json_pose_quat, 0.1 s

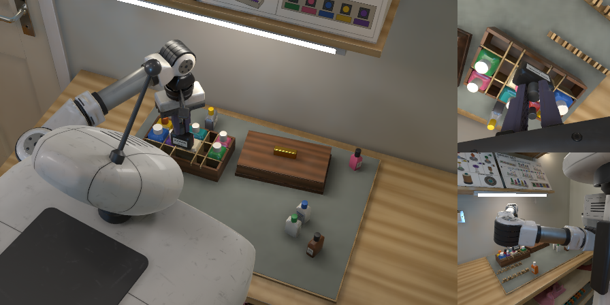R 665 234 158, 0 0 -100, -80 59 0, 14. Base. Camera -230 -414 1303, 58 33 -75, 51 -86 1
{"arm": {"position": [0.665, 0.234, 0.158], "rotation": [0.001, 0.450, -0.893, -0.002], "gripper": 0.014}, "base": [0.000, 0.000, 0.000]}

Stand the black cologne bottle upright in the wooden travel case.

{"arm": {"position": [0.665, 0.234, 0.152], "rotation": [0.000, 0.450, -0.893, -0.003], "gripper": 0.000}}
